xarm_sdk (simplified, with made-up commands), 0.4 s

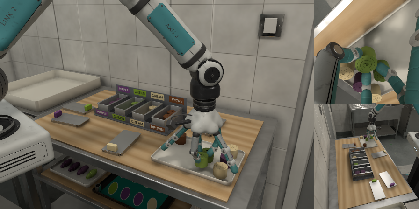R 509 -280 64, 0 0 -100, 98 21 0, 34, tips 0 -24 147, 107 -35 135, 14 20 147, -15 21 147, -107 -35 134. Base. Camera -31 -641 492, 65 65 -39, 70 -71 -2
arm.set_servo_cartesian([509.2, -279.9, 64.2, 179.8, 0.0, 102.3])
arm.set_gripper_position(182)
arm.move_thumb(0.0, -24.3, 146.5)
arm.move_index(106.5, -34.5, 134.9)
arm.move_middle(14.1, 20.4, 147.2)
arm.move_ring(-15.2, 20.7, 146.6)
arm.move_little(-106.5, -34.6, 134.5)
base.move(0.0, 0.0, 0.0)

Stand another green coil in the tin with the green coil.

arm.set_servo_cartesian([517.1, -241.7, 139.0, 177.7, 0.1, 102.2])
arm.set_gripper_position(97)
arm.move_thumb(0.0, -20.4, 144.8)
arm.move_index(105.9, -34.7, 135.9)
arm.move_middle(12.1, 15.4, 144.9)
arm.move_ring(-13.2, 18.6, 145.6)
arm.move_little(-100.0, -32.1, 139.7)
base.move(0.0, 0.1, 0.0)
